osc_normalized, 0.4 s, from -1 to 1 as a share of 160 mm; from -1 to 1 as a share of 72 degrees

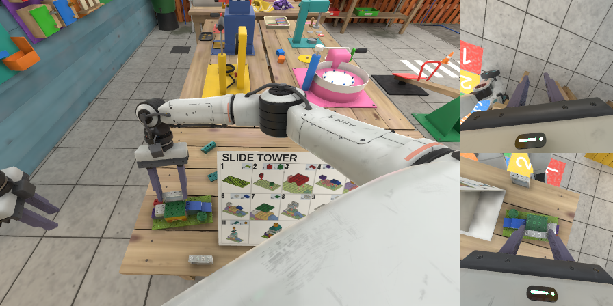R 455 -11 89, -35 15 -92, 37 93 1, 63. L 561 320 79, 0 0 -100, 100 -3 0, 41. Base. Head -29 50. Camera 138 -37 611, 56 -31 -77, -48 -88 0

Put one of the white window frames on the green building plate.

[-0.013, -0.008, -0.108, 0.000, 0.000, 0.000, 0.17, 0.000, 0.000, 0.000, 0.000, 0.000, 0.000, 0.37, 0.000, 0.000, 0.000, 0.000, 0.000]
